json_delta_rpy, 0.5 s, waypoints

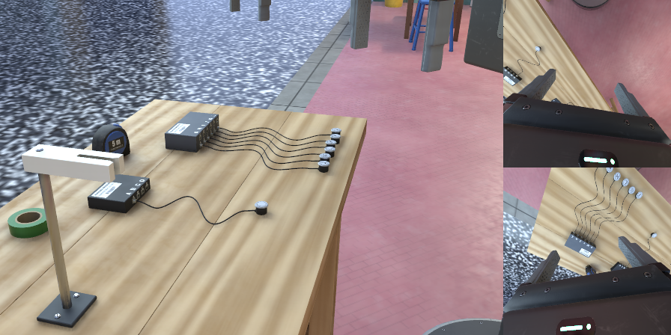R 465 -429 274, 0 0 -100, 0 100 0, 110. L 563 96 316, 0 0 -100, 0 100 0, 110. Camera 1010 584 467, -43 -80 -42, -88 48 -1

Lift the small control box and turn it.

{"right": {"position": {"x": -2.3, "y": -9.5, "z": -23.5}, "rotation": {"roll": 1.0, "pitch": -8.9, "yaw": 2.7}}, "left": {"position": {"x": 8.1, "y": -3.8, "z": -19.9}, "rotation": {"roll": -1.3, "pitch": -1.6, "yaw": -13.3}, "grip": 0.84}}
